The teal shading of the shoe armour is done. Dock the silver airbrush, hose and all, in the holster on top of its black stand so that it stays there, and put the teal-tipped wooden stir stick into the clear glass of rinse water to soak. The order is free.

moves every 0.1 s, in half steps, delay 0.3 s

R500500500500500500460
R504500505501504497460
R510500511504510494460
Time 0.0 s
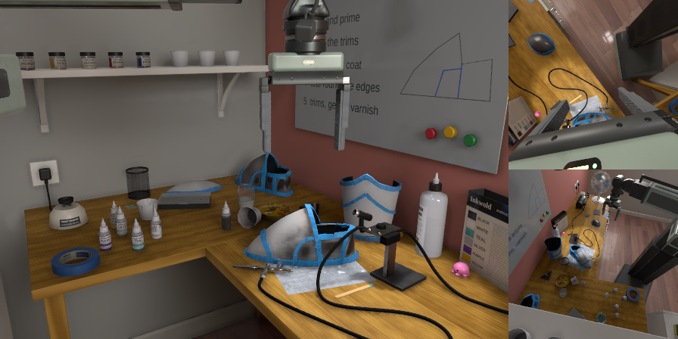C516 R525539417500600499401500489110e501472413

R516498519508518490460
R523496525511524486462
R527494529512528483500
R530494530514530483500
R529492529516530482500
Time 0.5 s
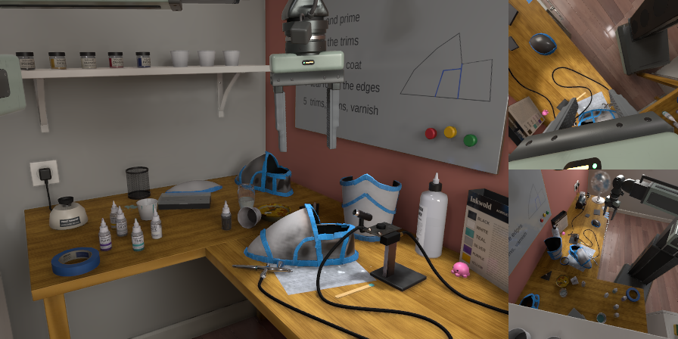C516 R527539420505600503400505498070e500472413

R527490529517530483500
R525486530517528485500
R526484528517528485500
R525482526520528486500
R523482527521528488500
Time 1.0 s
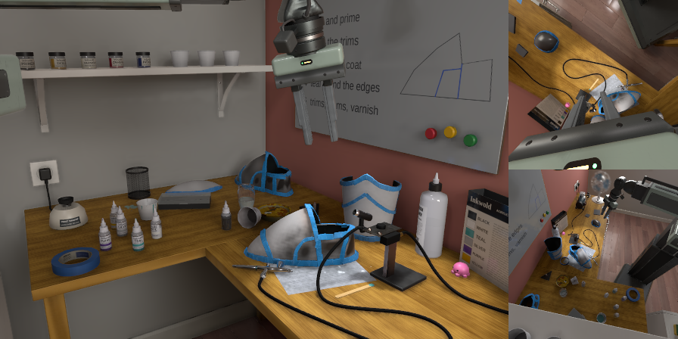C516 R535537428522597512405519526032e496472414

R523482527521528488500
R523480527521528488500
R523476525523528487500
R522476523524528489500
R521474521524526489500
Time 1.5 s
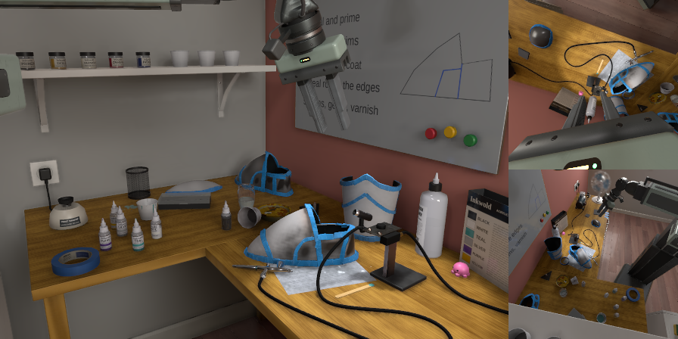C516 R540533434536591520416522550032e492472415

R519472522524526489500
R518472520526526490500
R518472520527524492500
R517472517525522493500
R514474516523520492500
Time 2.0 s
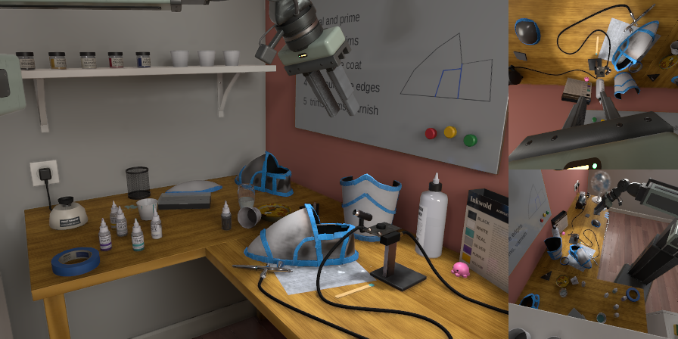C516 R546527440550582527434516573032e488472416

R510478511519516493500
R508484507514512496500
R506490504507506497500
R502496504504502498500
hold
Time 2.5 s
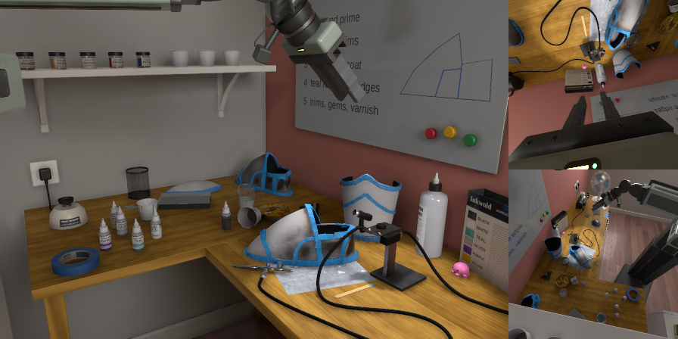C516 R550520445562572533451502587032e485472417

R500500500
hold
R500502500
R500508500e498510501
R500518500e500520500
R500528500e500528500
R500538500e500538500
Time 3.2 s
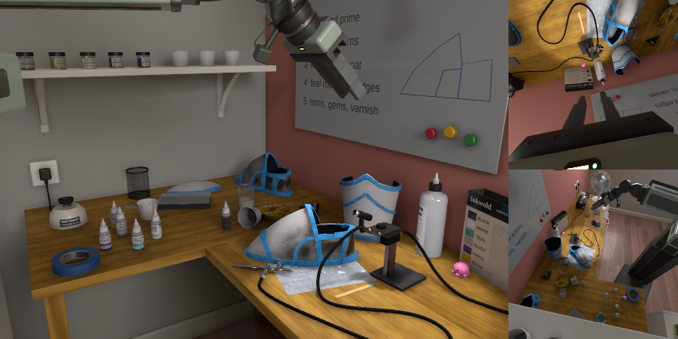C516 R551519445563570534453500588032e485472417

R500546500e501542502
R500554500e503546503
R500560500e506546504
R500558500e506546504
R500552500e501546502
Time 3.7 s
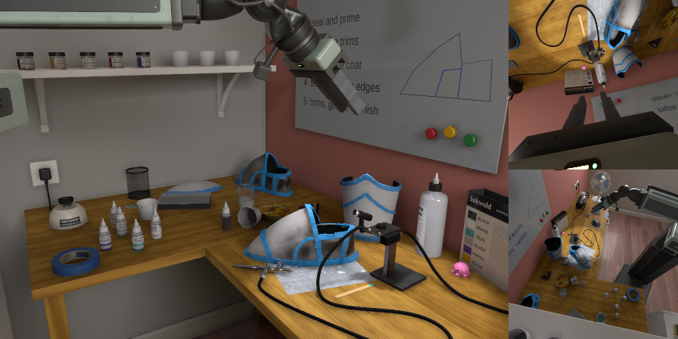C516 R551527445563570534453500588032e485480417

R498552501e500546500
R500552500e500546500
R500552500e501546502
R500552500e500546500
R500552500e500546500
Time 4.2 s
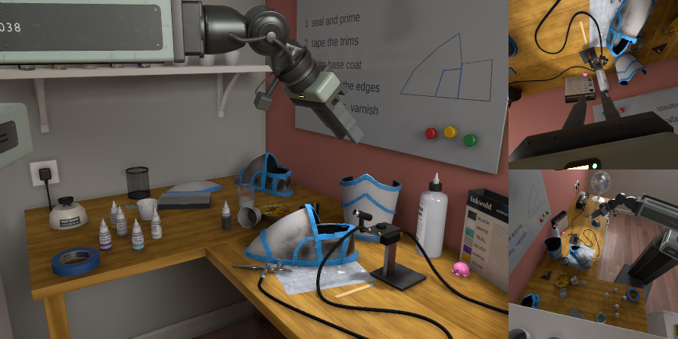C516 R551540445562571533453500588032e485492417

R500552500e500546500
R500552500e500546500
R500550500e500546500
R500552500e501546502
R500552500e501546502
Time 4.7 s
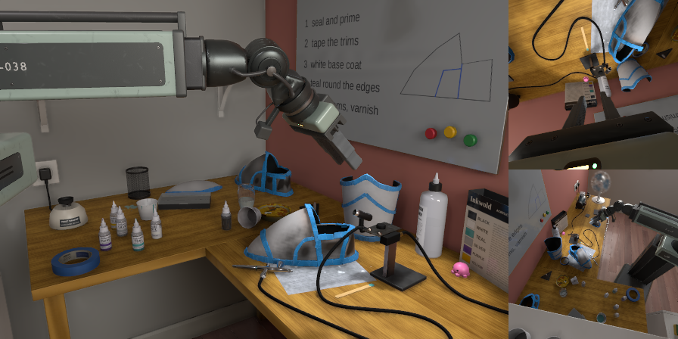C516 R551553445562571533453500588032e485505417

R500554500e501546502
R500550500e500546500
R500552500e501546502
R500554500e501546502
R500552500e501546502
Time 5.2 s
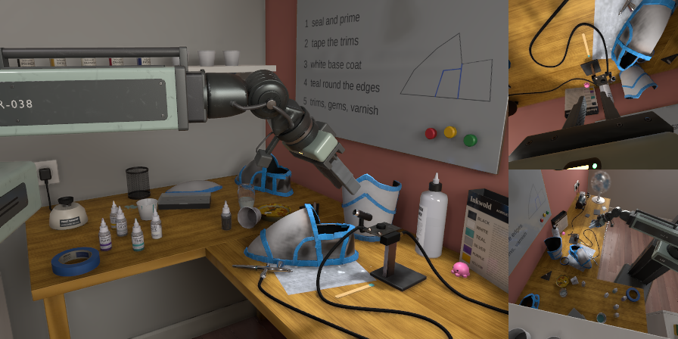C516 R551565445562571533453500588032e485517417

R498552501e500546500
R498548501e498546501
R500542500e495546498
R500532500e495538498
R500520500e497524499
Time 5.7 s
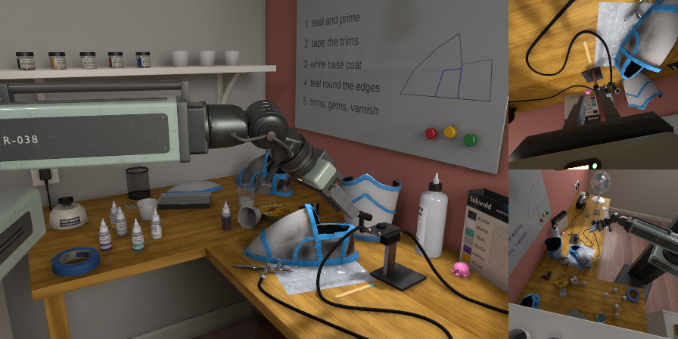C516 R551578445562571533453500588032e485530417

R500508500e500510500
hold
R500500500
hold
hold
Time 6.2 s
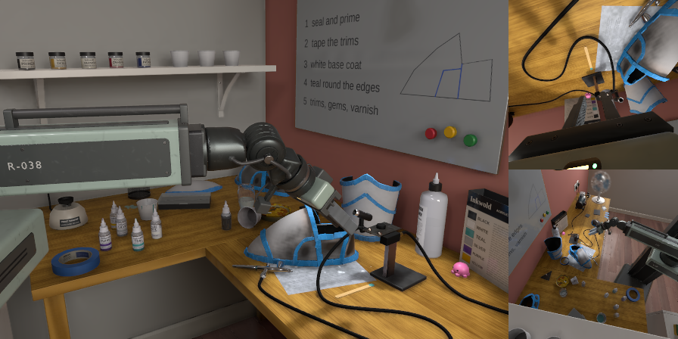C516 R551585445563570534453500588032e484538417

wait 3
R500504500
R500512500e500512500
R500526500e500526500
R500540500e501538502
R500552500e503546503
R500560500e508548503
R500558500e506546504
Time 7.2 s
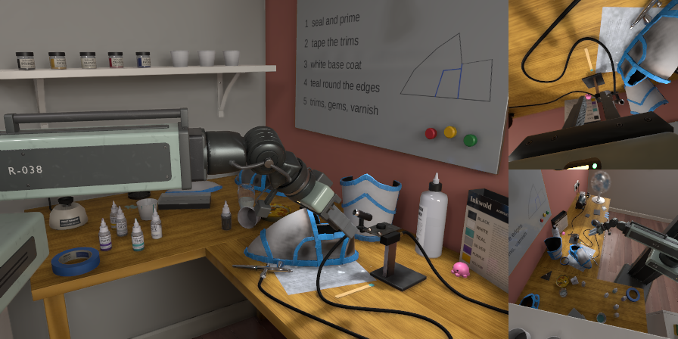C516 R551588445563570534453500588032e484541417

R500554500e503546503
R500552500e501546502
R500552500e501546502
R500552500e501546502
R500550500e500546500
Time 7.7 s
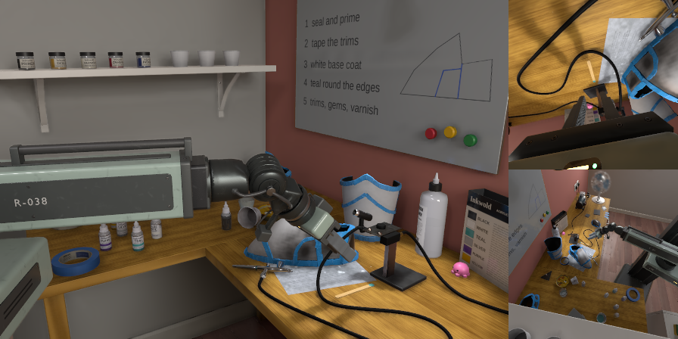C516 R551601445562571533453500588032e485553417

R500552500e501546502
R500552500e500546500
R500546500e498546501
R500536500e495544498
R500522500e495526498
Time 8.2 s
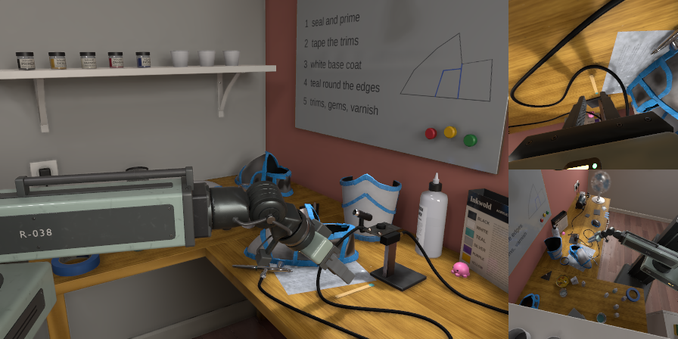C516 R551613445562571533453500588032e485566417

hold
hold
hold
hold
hold
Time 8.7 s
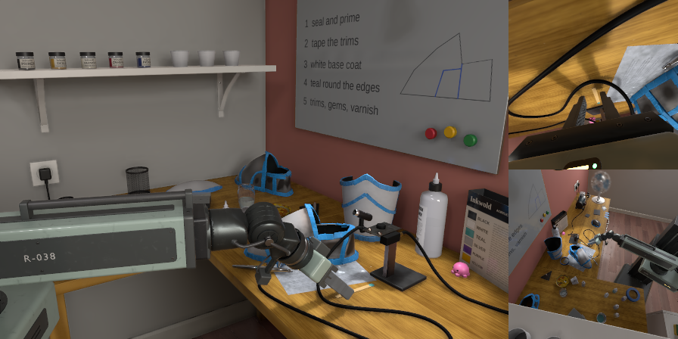C516 R551621445563570534453500588032e484574417

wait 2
R502502504499500503500
R502506508497498503500
R502512508496498506500
R502514508495500509500
R502514504497500508500
R501510502496500506500
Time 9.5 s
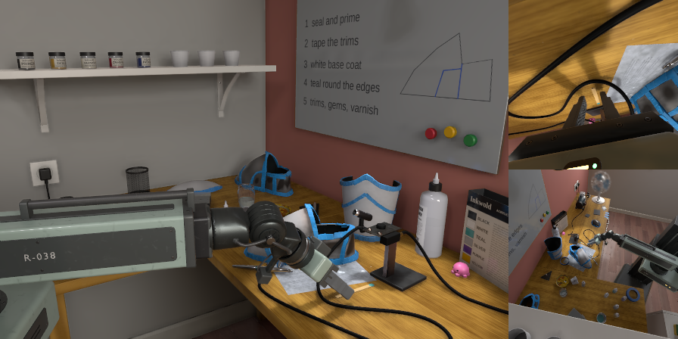C516 R551622446562571533452500588032e485574417

hold
R500504500
hold
hold
R500504500499500503468
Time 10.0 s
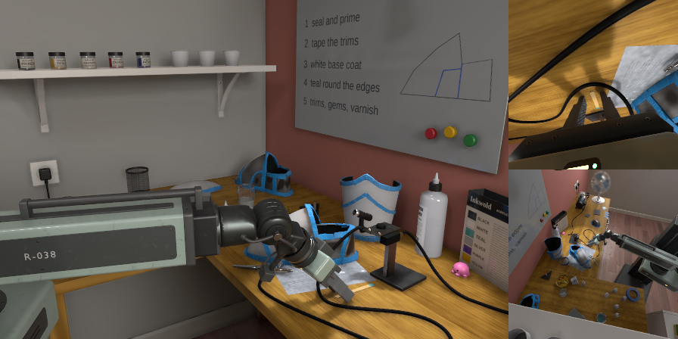C516 R551624447558575531452500588032e488574419

hold
hold
hold
hold
hold
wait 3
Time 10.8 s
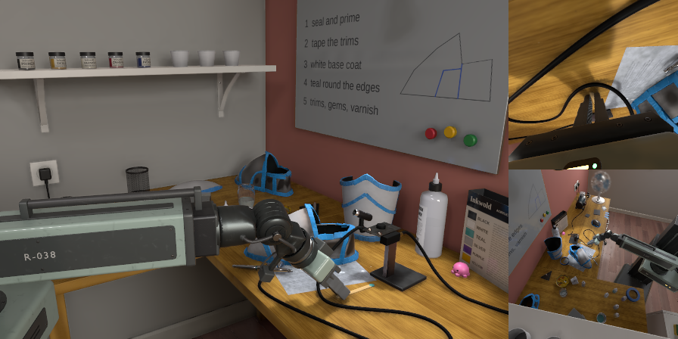C516 R551624447558575531452500588008e488574419

hold
R502500504
R502490504e505486502
R501474502e504472500
R502456499e498460496
R502444499e496454495
R500438500e491452495
R497440499e491454495
R500444500499500503500e497454497
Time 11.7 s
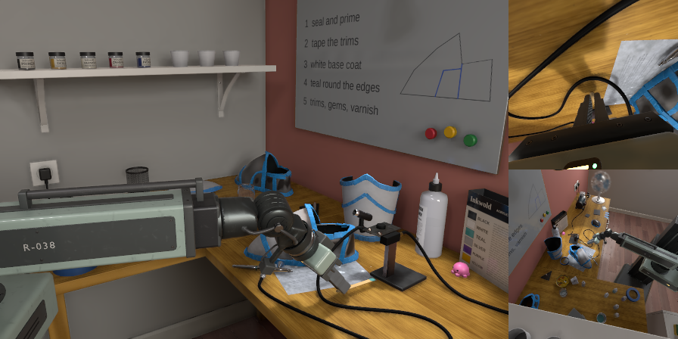C516 R551619447558576531452500588008e489569420

R500448500e499454498
R500448500e500454500
R500448500e500454500
R500454500e503454501
R500464500e506456504
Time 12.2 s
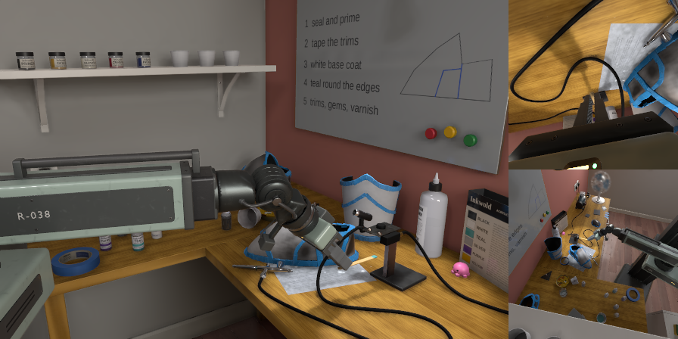C516 R551606447559574532452500588008e488556419

R500478500e505474502
hold
hold
hold
hold
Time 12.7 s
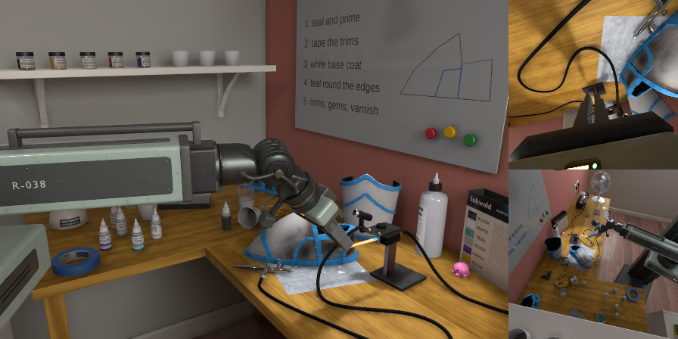C516 R551596447558575531452500588008e489545419

R496490506498498492500
R497480512494496483500
R503468521490496474500
R518462529486494469500
R523460536480490467500
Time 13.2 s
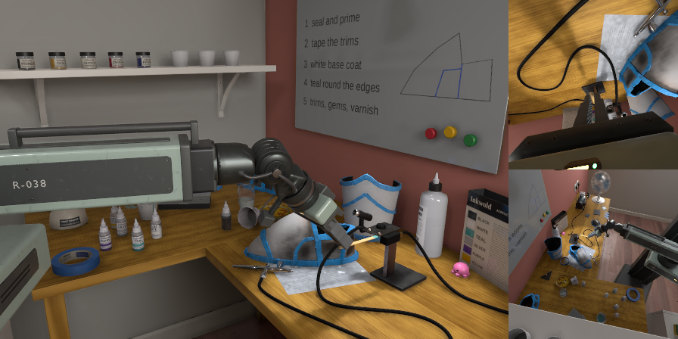C516 R551595448560574531451502587008e488545420

R522460538479488468500
R516460539475488470500
R510464541473488471500
R505468544471488476500
R501472546469486477500
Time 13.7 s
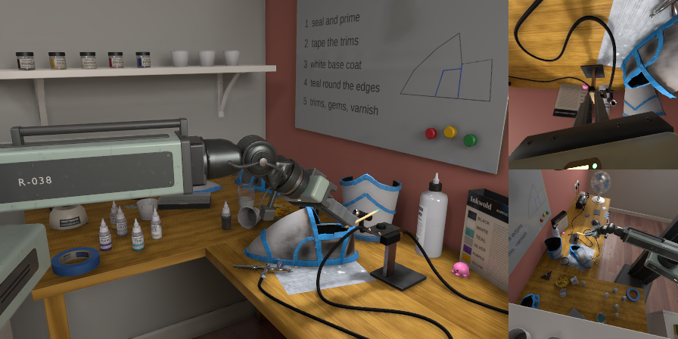C516 R555586455574561527449526582008e482545428

R499476549468486479500
R495480551467486482500
R492482554467484482500
R489484556466484485500
R487486557467484487500
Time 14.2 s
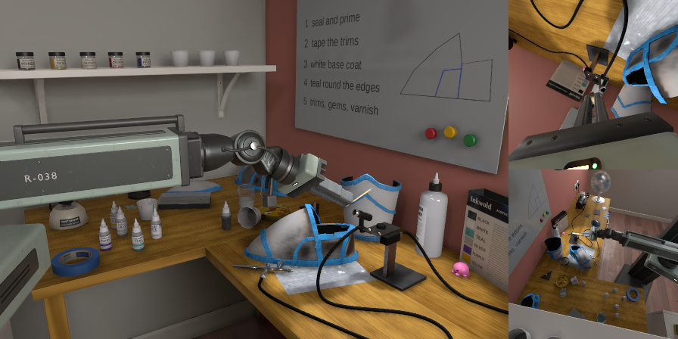C516 R556579466584550521449558564008e478545441

R485490558467482487500
R484492560466482489500
R481494564466482489500
R479494565466482489500
R478496566464480490500
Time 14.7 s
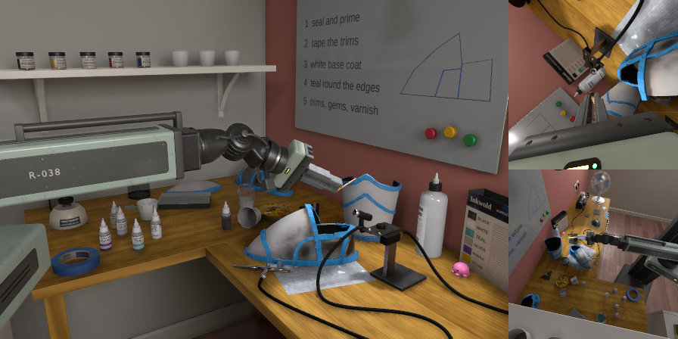C516 R553575483588544520452582532008e474545454

R474498567465480492500
R472500568465480492500
R472500568465480492500
R470500569465480492500
R468502570468480493500
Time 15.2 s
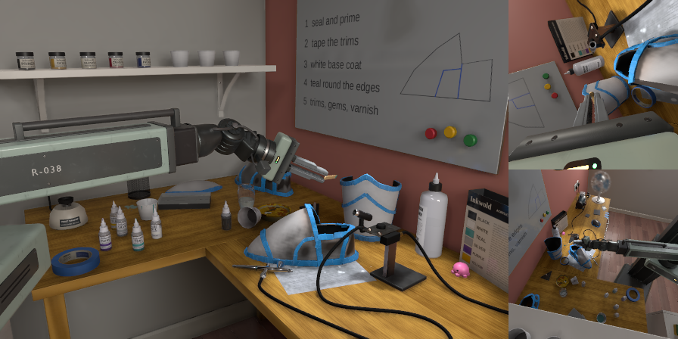C516 R547573500588542521458590497008e470545468

R466502569468480493500
R464504570466480494500
R461504569466480494500
R461504567466478494500
R459504568466478494500
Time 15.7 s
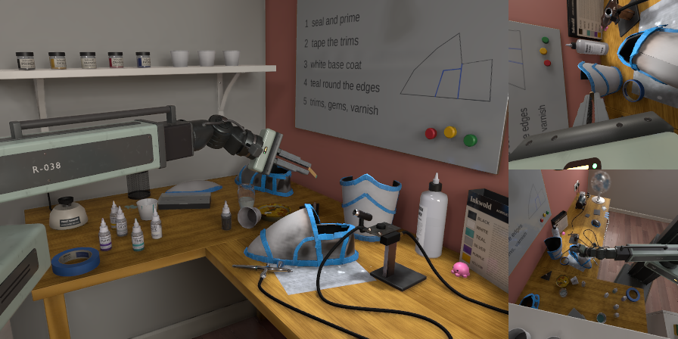C516 R538574518587543523468587462008e464545482

R456504567466478494500
R454506568466478494500
R453504566468478493500
R453504564468478493500
R450504563468478493500
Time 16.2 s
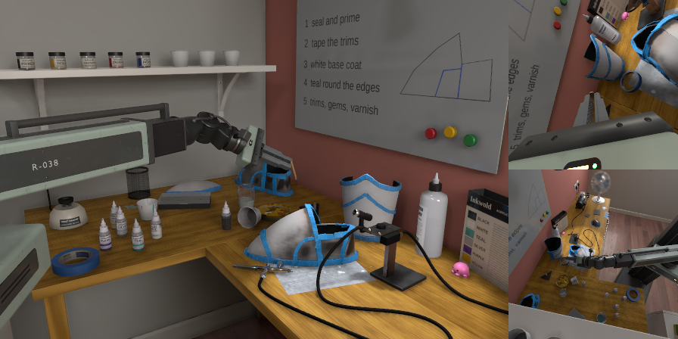C516 R527575535586544526483572432008e457545496

R447506562467478491500
R448504559467478491500
R446504558467478491500
R444504559467478491500
R444504555467478491500
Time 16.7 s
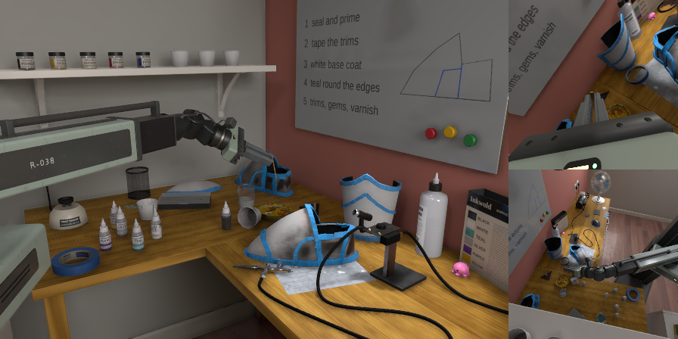C516 R515576551584546529501551414008e448545509

R445504552469478490500
R442502551469478490500
R444502546472480491500
R453502537474484492500
R466500527481488493500
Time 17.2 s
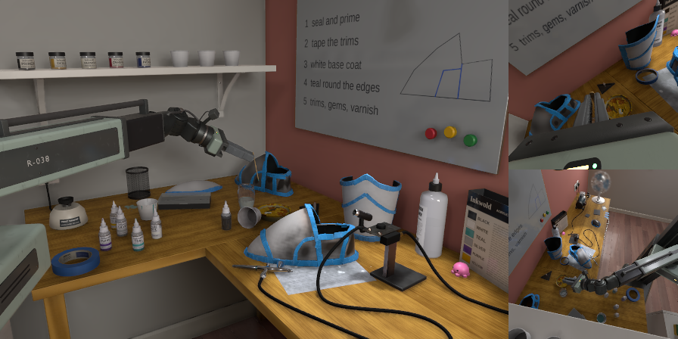C516 R499577567582548531525520405008e437545521

R476500520487492495500
R488500508
hold
R500500500500498500500
hold
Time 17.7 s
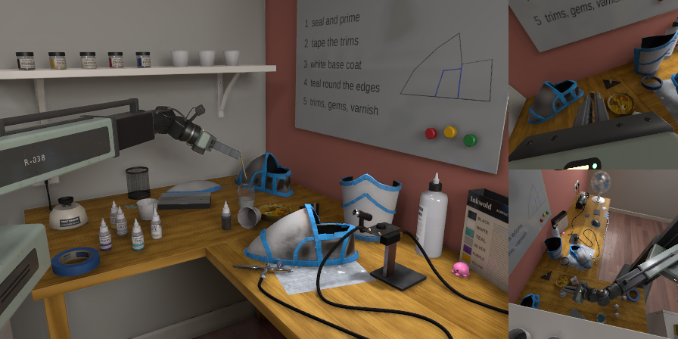C516 R489577574582548532536500407008e428545529

hold
R505510497498500505500
R509524496496500511500
R515542500494500520500
R517554503490500527500
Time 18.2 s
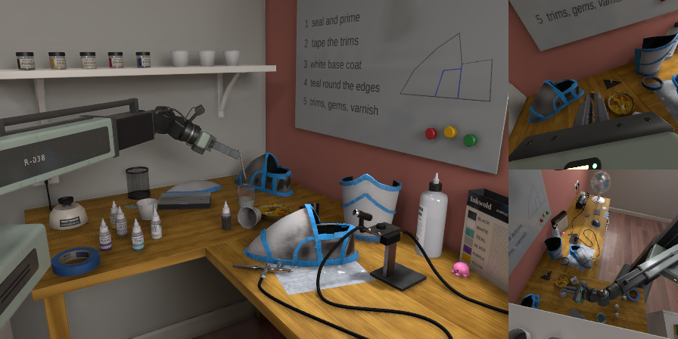C516 R489578574581548532537500407008e428545529

R519560507488500530500
R519558507488500530500
R517554508488500532500
R516548506489500529500
R513538505491500524500
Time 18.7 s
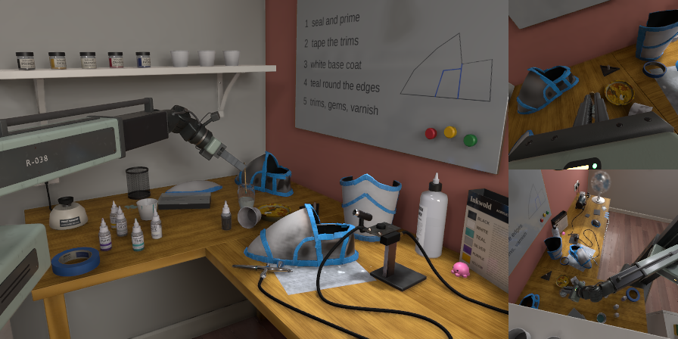C516 R493590575570566527536500407008e437545532

R511530504493500519500
R508520503495500513500
R505512502496500511500
hold
hold
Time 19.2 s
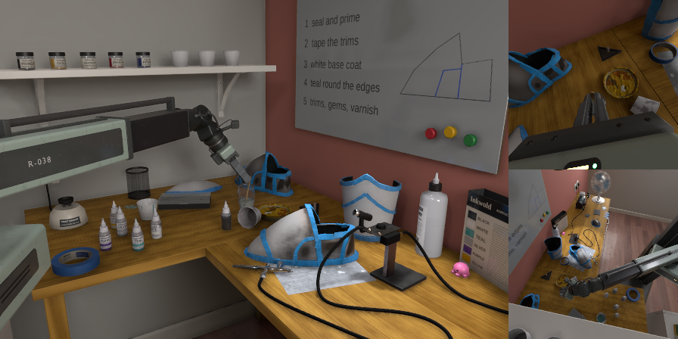C516 R497600576554581521536500407008e451545539

R500500500
hold
hold
R500500500500500500513
hold
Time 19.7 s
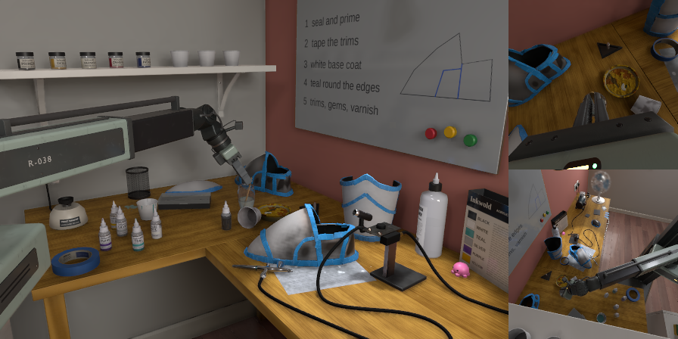C516 R498601577551584520536500407008e454545540

hold
hold
hold
hold
hold
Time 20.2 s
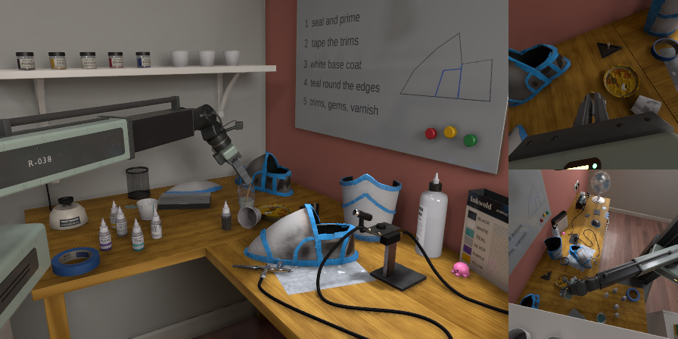C516 R498601577551584520536500407020e454545540

hold
R500490500503498492500
R501478493508498483507
R500464467509500476500
R501456436509502472500
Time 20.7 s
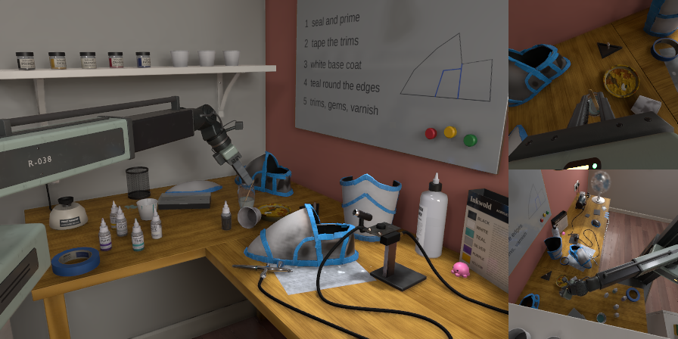C516 R498601577551583520536500407021e454545540

R501464407502508477500
R504482390499516487500
R507496382493520494500
R508502379491522500500
R507508378491524504500
